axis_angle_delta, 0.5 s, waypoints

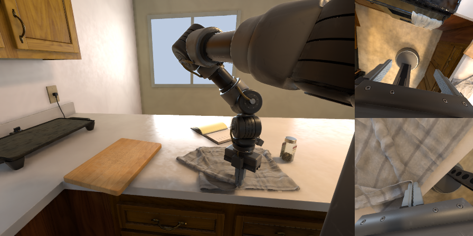R 77 -575 23, 0 0 -100, -76 65 0, 2. L 455 -45 405, 0 0 -100, 0 -100 0, 110. Camera 249 -50 432, 9 -95 -31, -100 -8 -2

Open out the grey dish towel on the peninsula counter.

right position: 0.0 0.0 0.0; gripper: 2.0
left position: 0.0 0.0 0.0
